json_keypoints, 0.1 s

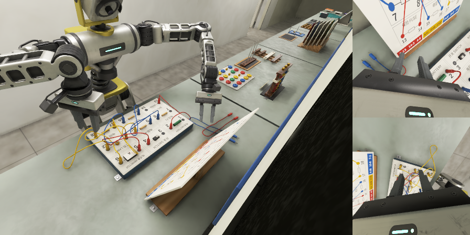R 346 -259 1045, 0 0 -100, -87 -50 0, 38. L 516 176 919, 44 -50 -75, -78 -62 -5, 36. Base. Camera 779 -411 1470, -44 60 -67, 74 66 11
{"right": {"points": [346.0, -258.6, 1165.2, 371.1, -244.9, 1045.1, 320.9, -273.5, 1045.2]}, "left": {"points": [463.1, 235.2, 1008.2, 494.5, 158.3, 917.2, 538.1, 192.9, 920.1]}, "base": [0.0, 0.0, 0.000]}

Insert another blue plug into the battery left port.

{"right": {"points": [346.0, -258.5, 1165.4, 371.1, -244.9, 1045.3, 321.0, -273.5, 1045.5]}, "left": {"points": [468.4, 262.2, 990.0, 522.4, 183.3, 912.0, 559.4, 227.5, 914.2]}, "base": [0.0, 0.1, 0.000]}
